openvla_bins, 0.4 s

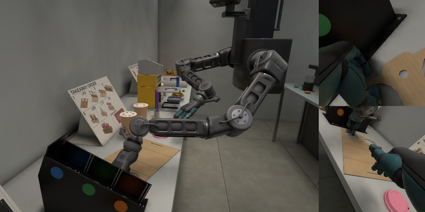R 133 102 1050, -18 98 8, -84 -11 -53, 0, tips 55 102 78, 21 102 125, 4 102 125, -13 103 122. L -140 284 736, -1 95 30, 53 -25 81, 16, tips 18 -25 106, 17 -68 107, 7 -43 75, -10 -40 66. Camera 1246, 0 -95 -30

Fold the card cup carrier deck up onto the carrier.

128 128 128 128 128 128 0 128 128 128 128 128 128 128 128 128 128 128 128 127 126 127 128 128 128 53 126 126 127 129 129 128 128 128 128 128 128 128
